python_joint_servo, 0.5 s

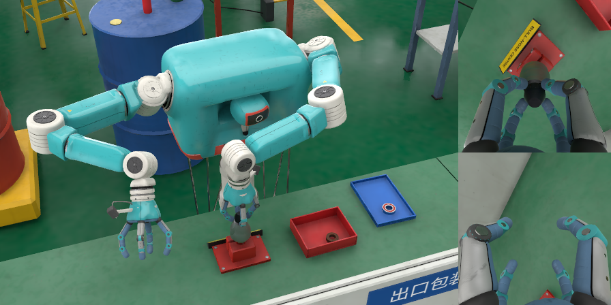R joints 55 89 -52 125 -125 72 77, 492 -405 232, 64 -17 -75, -70 26 -66, 84, tips 0 -49 123, 49 0 123, 0 48 123, -48 0 123. L joints 102 2 -83 65 -79 81 165, 398 -129 164, 0 0 -100, 11 99 0, 31, tips 0 22 123, 22 0 123, 0 -23 123, -24 0 124. Torso joints 499. Base. Camera 1435 -474 1304, -73 23 -64, 32 95 -4
right.servo_j([0.965, 1.545, -0.900, 2.188, -2.180, 1.250, 1.353])
right.gripper.move(0.084)
right.move_thumb(0.000, -0.049, 0.123)
right.move_index(0.049, 0.000, 0.123)
right.move_middle(0.000, 0.048, 0.123)
right.move_ring(-0.048, 0.000, 0.123)
left.servo_j([1.779, 0.031, -1.443, 1.134, -1.385, 1.418, 2.886])
left.gripper.move(0.031)
left.move_thumb(0.000, 0.022, 0.123)
left.move_index(0.022, 0.000, 0.123)
left.move_middle(0.000, -0.023, 0.123)
left.move_ring(-0.024, 0.000, 0.124)
torso.move(0.499)
base.move(0.000, 0.000, 0.000)

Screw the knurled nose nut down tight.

right.servo_j([0.965, 1.546, -0.900, 2.188, -2.180, 1.249, 1.352])
right.move_index(0.049, 0.000, 0.124)
right.move_middle(0.000, 0.049, 0.124)
right.move_ring(-0.049, 0.000, 0.123)
left.servo_j([1.767, 0.025, -1.422, 1.126, -1.403, 1.437, 2.360])
left.gripper.move(0.011)
left.move_thumb(0.000, 0.005, 0.116)
left.move_index(0.000, 0.000, 0.112)
left.move_middle(0.000, -0.001, 0.112)
left.move_ring(0.000, 0.000, 0.112)
